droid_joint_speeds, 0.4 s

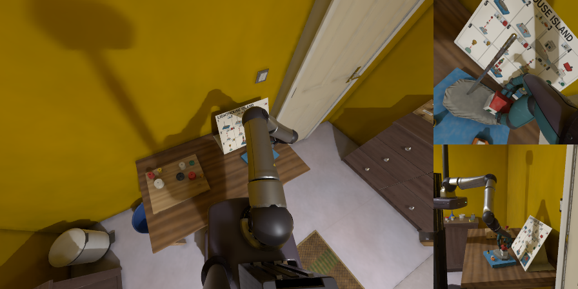R joints 3 83 -48 80 -69 -68 52, 571 -203 900, 0 0 -100, 84 54 0, 38, tips 16 20 124, 24 72 125, 6 72 125, -10 43 56, -22 42 51. Torso joints 877. Base. Camera 15 149 1751, 56 -3 -83, -5 -100 0

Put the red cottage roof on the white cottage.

[0.02, 0.03, 0.01, -0.04, -0.01, -0.02, -0.01, 0.76, 0.000, 0.000, 0.000, 0.000, 0.000, 0.000, 0.000, 0.000, 0.000, 0.000, 0.000, 0.000, 0.000, 0.000, 0.000, 0.000, 0.000, 0.000, 0.000]
